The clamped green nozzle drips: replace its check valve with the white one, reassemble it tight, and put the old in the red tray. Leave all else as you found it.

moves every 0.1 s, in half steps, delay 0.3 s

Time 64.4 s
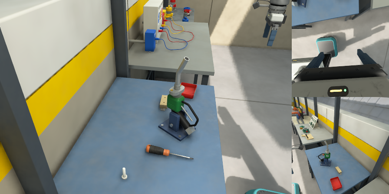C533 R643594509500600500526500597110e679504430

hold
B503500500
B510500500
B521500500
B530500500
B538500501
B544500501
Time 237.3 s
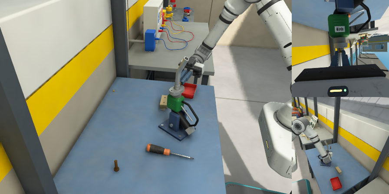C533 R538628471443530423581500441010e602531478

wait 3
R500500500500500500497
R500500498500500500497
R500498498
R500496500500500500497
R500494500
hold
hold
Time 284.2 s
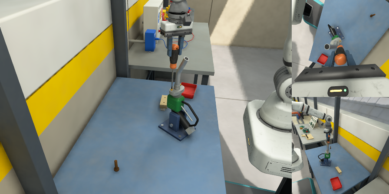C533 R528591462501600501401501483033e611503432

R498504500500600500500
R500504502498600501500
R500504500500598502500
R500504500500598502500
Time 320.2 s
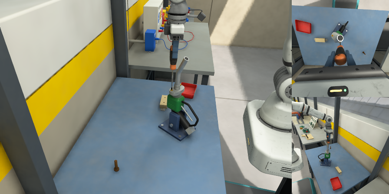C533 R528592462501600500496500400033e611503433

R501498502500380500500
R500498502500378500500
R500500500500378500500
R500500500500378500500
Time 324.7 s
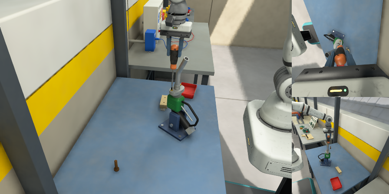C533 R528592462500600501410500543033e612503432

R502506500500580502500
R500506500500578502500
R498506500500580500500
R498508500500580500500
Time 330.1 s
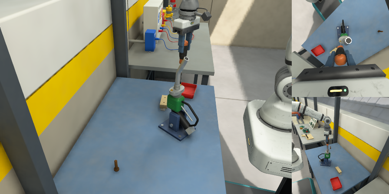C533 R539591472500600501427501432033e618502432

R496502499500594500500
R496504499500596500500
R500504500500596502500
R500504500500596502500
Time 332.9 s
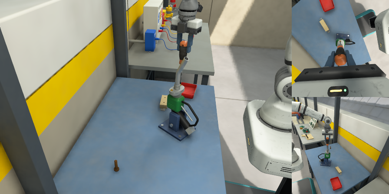C533 R539591472501600500571499430032e617502433

R497504495502598500500
R500504500500594502500
R500504502498564501500
R500504500500530502500
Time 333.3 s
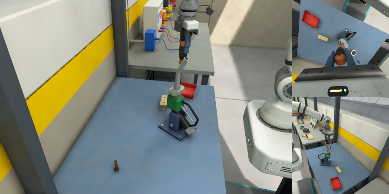C533 R540591472501600501510501401032e618502432

hold
hold
R500496500
R498490500500490500500
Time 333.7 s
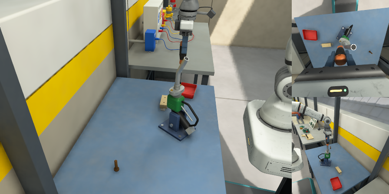C533 R540591472500600500481501402032e618502432

R500490500500450500500
R501494502500406500500
R501498502500384500500
R500498502500378500500
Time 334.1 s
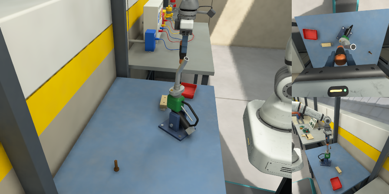C533 R539590472500600500495500400032e618502432

R500498502500378500500
R498500501500378498500
R498500500500376498500
R500500500500376500500
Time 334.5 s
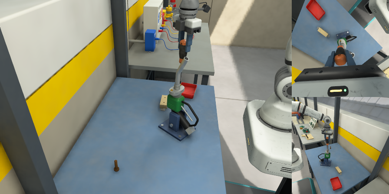C533 R539590472500600500572500430032e618502432

R500498500500378500500
R500498500500378500500
R496500499500376498500
R496500499500376498500
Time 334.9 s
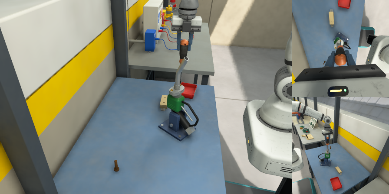C533 R539590473500600500599500511032e618502432

R500500500500378500500
R500500498500378500500
R502500499500376500500
R500498498500376500500
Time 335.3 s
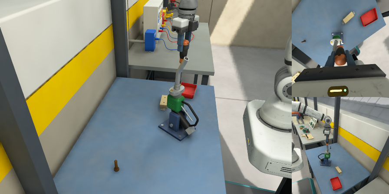C533 R539590472500600500555500584032e618502432

R500498500500378500500
R503498497502378500500
R503500497502376500500
R499500498500376498500
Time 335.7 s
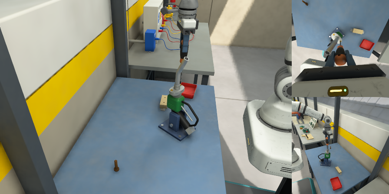C533 R539590472500600500470500595032e618502432

R500500500500378498500
R501500502500378500500
R502498500500376500500
R502498500500376500500
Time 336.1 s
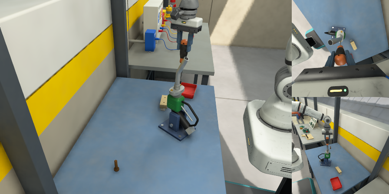C533 R539590472501600500407501538032e618502432

R502502500500378500500
R502504500500386500500
R502508500500426500500
R500512500500478500500
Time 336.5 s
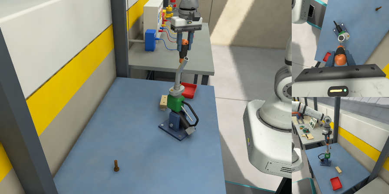C533 R539590472500600500412500452032e618502432

R498508500500544500500
R498508500500594500500
R497508497500618500500
R500508498500624502500
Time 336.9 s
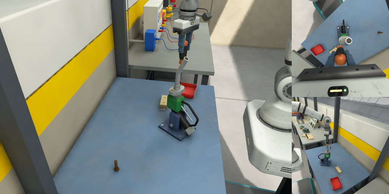C533 R539591472500600500423500436032e618502432

R500508498500624502500
R500508502498626501500
R496508501498626500500
R496508501498626500500
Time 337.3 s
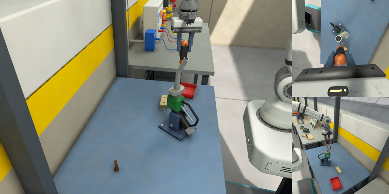C533 R539591472500600501401499515032e618502432

R496508499500624500500
R498508500500624502500
R499508504498626501500
R499508504498626501500
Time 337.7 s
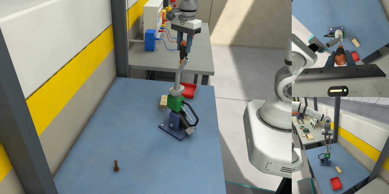C533 R539591472501600501449500586032e617502432

R500508500500626502500
R500508500500626502500
R500508500500626502500
R500508502498624501500
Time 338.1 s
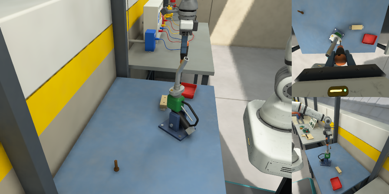C533 R539591472501600500534500594032e617502433

R500508500500624502500
R500508500500626502500
R500508500500626502500
R500508502498626501500
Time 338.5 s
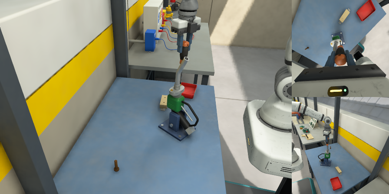C533 R539591472500600500594500534032e618502432

R500508500500626502500
R498506500500624500500
R498506500500624500500
R502506499500626502500
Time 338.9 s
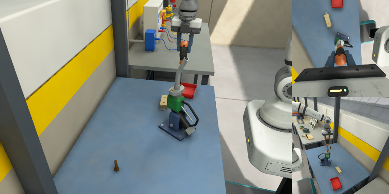C533 R539592472500600500586500449032e618502432

R502506500500626502500
R502506499500616502500
R499506498500576500500
R500506500500532500500
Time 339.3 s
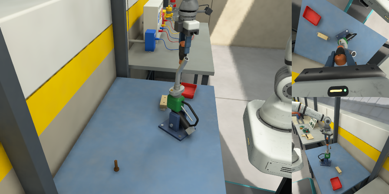C533 R540592472500600500515500401032e618502432

R500506500
hold
R500504500
R500496500
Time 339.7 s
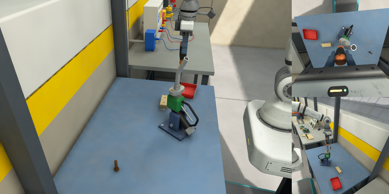C533 R540592472500600500482500402032e618502432

R500490500500494500500
R500490500500452500500
R500494502500406500500
R499498504500384500500
R498500501500378498500
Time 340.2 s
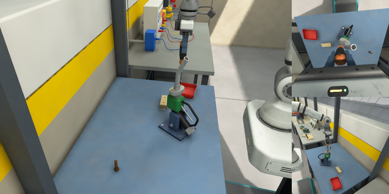C533 R540591472500600500487500401032e618502432

R496500499500378498500
R500498500500378500500
R500498500500378500500
R500500500500378500500
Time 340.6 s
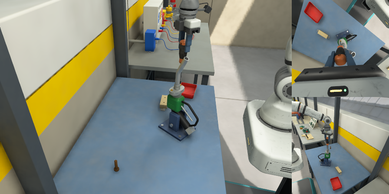C533 R539590472500600500564500423032e618502432

R498500501500378500500
R500500502500378500500
R498498500500376498500
R497500497500376498500
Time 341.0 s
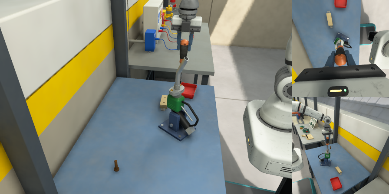C533 R539590472500600500600500500032e618502432

R499500498500378500500
R500500498500378500500
R502498499500378500500
R500500500500378500500
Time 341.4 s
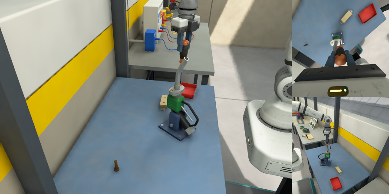C533 R538590472501600500563500577032e617502433

R500500500500378500500
R503498497502376500500
R503498497502376500500
R502500500500378500500
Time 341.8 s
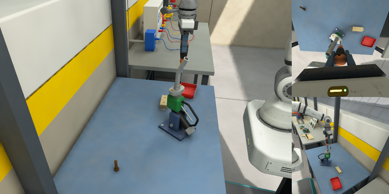C533 R539590472500600500482500598032e617502432

R500500500500378498500
R498500500500378498500
R502498500500378500500
R502498500500378500500
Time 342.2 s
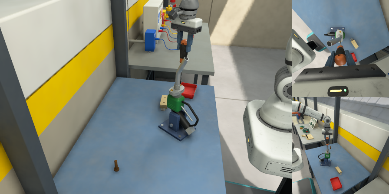C533 R539590472500600500412500548032e618502432

R502500500500376500500
R502504500500384500500
R502510500500426500500
R500512500500480500500
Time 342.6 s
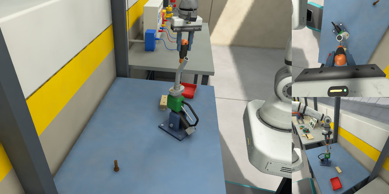C533 R539590472500600500407500464032e618502432

R498508500500544500500
R500508498500594502500
R500508498500618502500
R499508498500624502500
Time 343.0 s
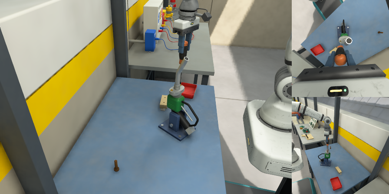C533 R539591472500600500428501431032e618502432

R496508501498626500500
R494508501498626500500
R498508501498624501500
R498508500500624502500
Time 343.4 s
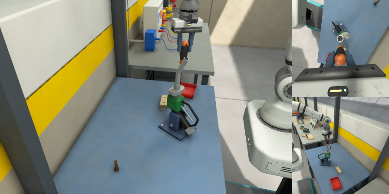C533 R539591472500600501400500505032e618502432

R498508500500626502500
R498508500500626502500
R498508500500626502500
R499508504498626501500
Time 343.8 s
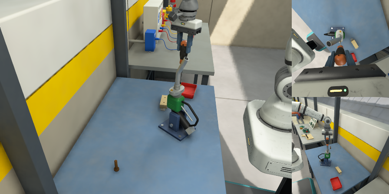C533 R539591472500600500440500580032e617502432

R497508503498624501500
R499508504498624501500
R498508501500626500500
R500508502500626502500
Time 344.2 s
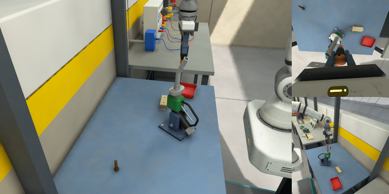C533 R539591472500600500524500597032e617502433

R501508502500626502500
R501508502500626502500
R498508501500626500500
R500508500500624500500
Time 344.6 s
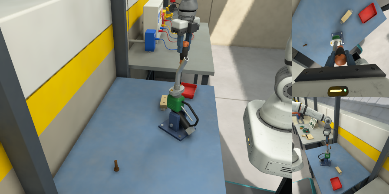C533 R539591473501600500590500543032e617502433

R499508498502624500500
R502506499501626502500
R502506500500626502500
R502506500500626502500
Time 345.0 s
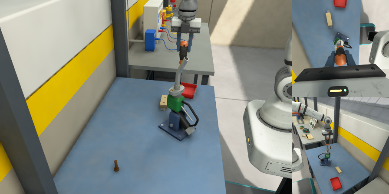C533 R539592473501600500591499458033e617502433

R499506498500626500500
R499506498500618500500
R498506500500576500500
hold
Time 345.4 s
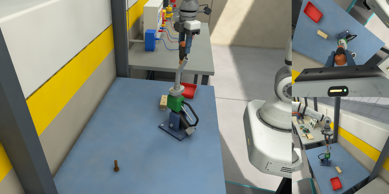C533 R540592472500600500525500403032e618502432

hold
R498506500500502500500
hold
hold
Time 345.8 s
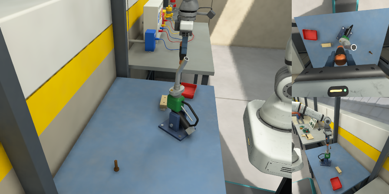C533 R539592472500600500481500402032e618502432

R500496500
R502490500500494502500
R502488500500452502500
R501494502500408500500
R498498501500384498500
R496500501500378498500
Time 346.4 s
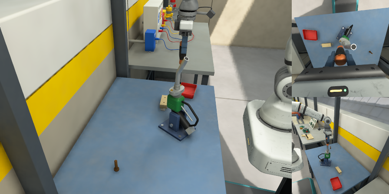C533 R540591472500600500486500401032e618502432

R500500502500376500500
R500500500500376500500
R500498500500378500500
R500498500500378500500
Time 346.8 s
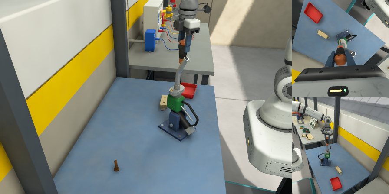C533 R539590472500600500563500423032e618502432

R500500502500378500500
R496500499500376498500
R496500499500376498500
R500500500500378500500
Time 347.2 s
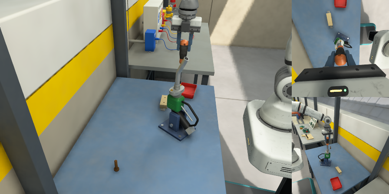C533 R539590473500600500600500499032e618502432

R502498499500378500500
R500498498500376500500
R498500500500376500500
R500500500500378500500
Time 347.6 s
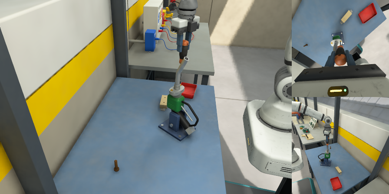C533 R539590473500600500564500577032e618502432

R503498497502378500500
R503498495502378500500
R499500498500376498500
R498500500500376498500
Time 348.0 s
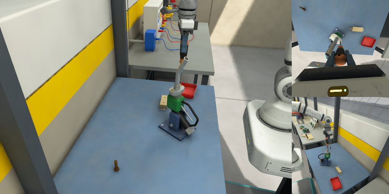C533 R539590472500600500482500598032e618502432

R502500500500378500500
R504498499500378500500
R504498501500376500500
R500500502500376500500
